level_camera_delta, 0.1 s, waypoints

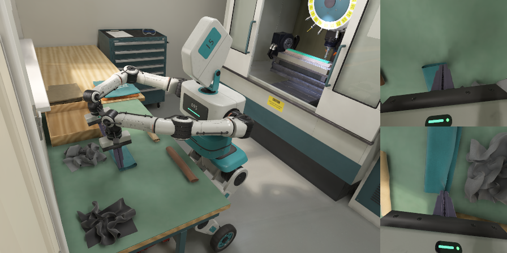R -384 805 1169, 18 98 10, -85 21 -49, 2. L -262 806 953, 9 99 5, -86 10 -50, 2. Base. Camera 837, 4 51 86, 100 -8 0

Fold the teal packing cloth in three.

R500500500499500502501 L501501501500500500498 B499500500
